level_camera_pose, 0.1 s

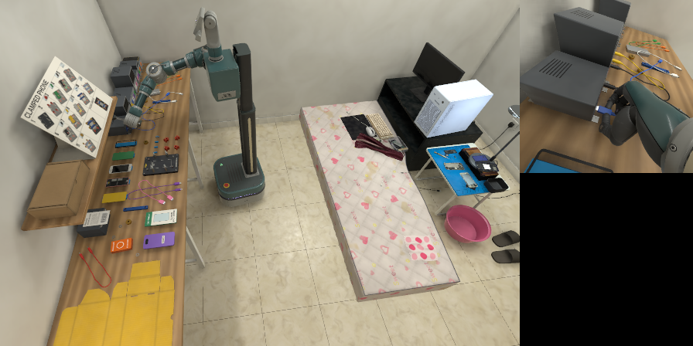R -848 1284 1323, -39 92 -1, -6 -2 100, 1, tips 17 35 105, 19 57 108, 6 45 63, -10 43 55, -22 42 50. Base. Camera 1305, -1 80 60, 100 1 0
R288821581461592499494498600001t500500500i500500500m500500500r500500500l500500500 B500500500

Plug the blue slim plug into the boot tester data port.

R286821581461592500496498600000t506527480i506475482
